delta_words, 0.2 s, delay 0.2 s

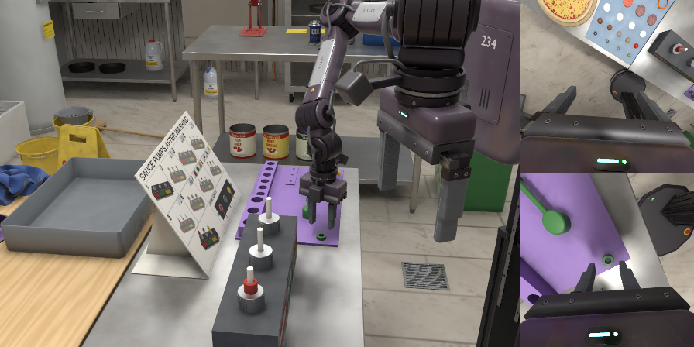R 143 743 1242, 0 100 0, 83 0 -55, 42. L 165 305 546, 0 100 0, -29 0 96, 110. Base. Camera 1601, -1 44 90, 100 2 0

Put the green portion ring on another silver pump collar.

R left 1 up 1 near 2 L right 0 tipaway 0 B500500500
